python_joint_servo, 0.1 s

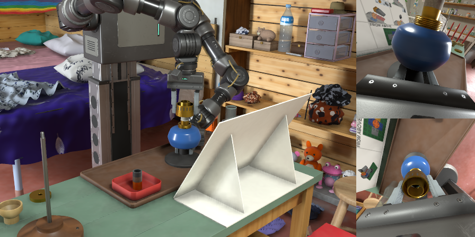R joints 107 8 -117 85 -67 19 -150, 565 -97 183, 0 0 -100, -68 -73 0, 57. L joints 47 14 -105 83 37 -19 -128, 563 -94 42, 69 -71 -14, -71 -70 0, 36. Torso joints 716. Camera 1628 -883 592, -77 55 -32, 58 82 2
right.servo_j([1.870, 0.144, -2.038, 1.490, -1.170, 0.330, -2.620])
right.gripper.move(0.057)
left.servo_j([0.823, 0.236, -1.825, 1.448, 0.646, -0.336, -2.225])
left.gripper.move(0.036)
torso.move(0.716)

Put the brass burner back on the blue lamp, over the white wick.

right.servo_j([1.863, 0.142, -2.042, 1.483, -1.166, 0.326, -2.624])
right.gripper.move(0.047)
left.servo_j([0.832, 0.239, -1.822, 1.458, 0.624, -0.354, -2.215])
left.gripper.move(0.022)
